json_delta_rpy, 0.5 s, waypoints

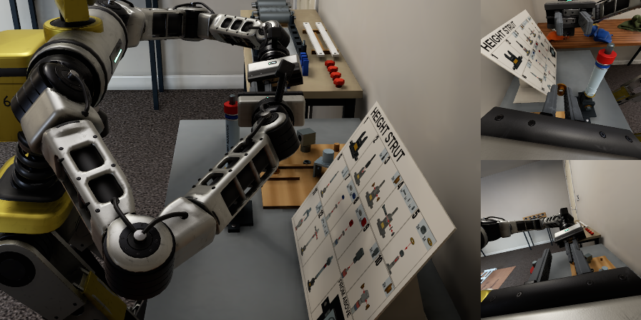R 387 -31 291, 1 100 0, 100 -1 0, 37. L 415 57 215, -2 -89 -46, -96 14 -23, 15. Base. Camera 308 -1038 669, 3 89 -46, 100 -3 0

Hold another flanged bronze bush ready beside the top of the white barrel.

{"right": {"position": {"x": 0.0, "y": -0.6, "z": -0.3}, "rotation": {"roll": 0.0, "pitch": 0.0, "yaw": -0.1}}, "left": {"position": {"x": -26.9, "y": -37.4, "z": 74.0}, "rotation": {"roll": -27.0, "pitch": 15.8, "yaw": 0.3}, "grip": 0.00}}
